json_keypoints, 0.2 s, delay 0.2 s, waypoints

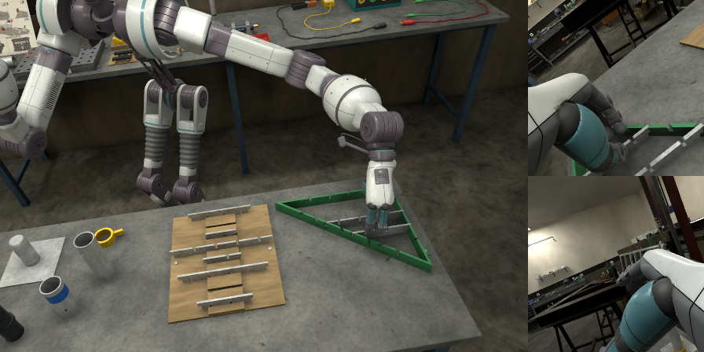R 659 30 487, 39 83 -41, 90 -24 38, 119, tips 21 -14 152, 30 130 154, 6 130 155. L 395 970 59, 6 2 -100, -94 -34 -6, 13, tips 21 -41 153, 33 -75 155, 9 -75 154. Base. Camera 1122 1021 890, -66 -32 -68, -37 93 -8
{"right": {"points": [612.4, -69.3, 536.3, 596.7, 46.2, 461.1, 721.3, 13.4, 513.4], "thumb": [21.3, -13.6, 151.9], "index": [29.9, 129.6, 153.6], "middle": [5.7, 130.2, 154.5]}, "left": {"points": [388.0, 967.3, 179.0, 379.0, 964.2, 58.2, 410.3, 975.6, 60.2], "thumb": [21.4, -41.0, 152.8], "index": [33.5, -74.8, 154.5], "middle": [9.2, -74.6, 154.5]}, "base": [0.0, 0.0, 0.000]}

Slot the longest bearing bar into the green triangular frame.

{"right": {"points": [611.9, -69.4, 537.5, 596.6, 46.0, 462.1, 721.1, 13.0, 514.5]}, "left": {"points": [397.8, 948.5, 185.0, 388.4, 946.9, 64.2, 421.1, 952.9, 66.2], "thumb": [21.6, -41.1, 152.8], "index": [33.5, -75.4, 154.6]}, "base": [0.8, -0.5, 0.000]}
